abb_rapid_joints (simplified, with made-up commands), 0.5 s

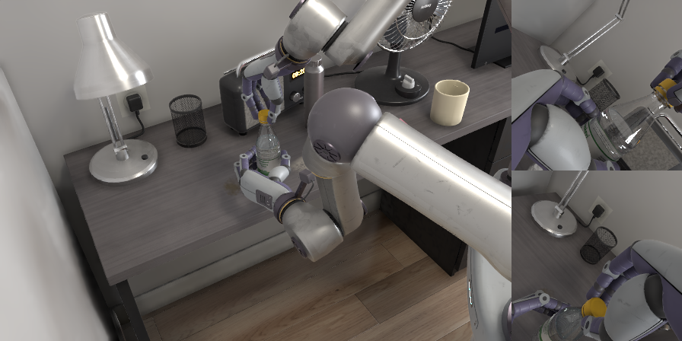R joints -26 32 112 -75 47 107, 560 -113 201, -1 1 -100, 89 -46 -1, 19, tips 16 35 136, 24 70 138, 6 72 138, -13 66 133. L joints -19 68 118 -20 -79 71, 562 -113 98, 18 -98 -6, -98 -18 0, 45, tips 17 -16 137, 25 -78 138, 6 -78 138, -14 -78 134. Camera 273 655 745, 29 -71 -64, -94 -33 -7
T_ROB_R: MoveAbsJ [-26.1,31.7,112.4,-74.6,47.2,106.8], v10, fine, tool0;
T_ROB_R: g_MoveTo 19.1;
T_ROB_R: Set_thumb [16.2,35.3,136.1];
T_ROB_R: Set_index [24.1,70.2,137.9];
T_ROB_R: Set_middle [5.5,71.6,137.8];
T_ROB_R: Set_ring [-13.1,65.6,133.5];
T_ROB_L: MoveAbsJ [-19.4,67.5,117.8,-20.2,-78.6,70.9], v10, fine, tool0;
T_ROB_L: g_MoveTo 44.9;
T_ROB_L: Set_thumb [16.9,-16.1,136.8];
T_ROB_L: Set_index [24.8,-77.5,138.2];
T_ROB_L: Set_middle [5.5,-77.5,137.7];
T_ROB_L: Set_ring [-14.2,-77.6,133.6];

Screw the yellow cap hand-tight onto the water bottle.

T_ROB_R: MoveAbsJ [-31.4,44.3,90.6,-54.4,76.7,126.7], v200, fine, tool0;
T_ROB_R: g_MoveTo 3.3;
T_ROB_R: Set_thumb [20.2,67.3,122.1];
T_ROB_R: Set_index [22.2,50.2,129.9];
T_ROB_R: Set_middle [5.5,58.4,132.1];
T_ROB_R: Set_ring [-13.5,65.4,133.3];
T_ROB_L: g_MoveTo 29.9;
T_ROB_L: Set_thumb [18.0,-36.9,133.8];
T_ROB_L: Set_index [24.8,-67.5,135.9];
T_ROB_L: Set_middle [5.5,-71.7,135.6];
T_ROB_L: Set_ring [-15.1,-75.1,132.5];
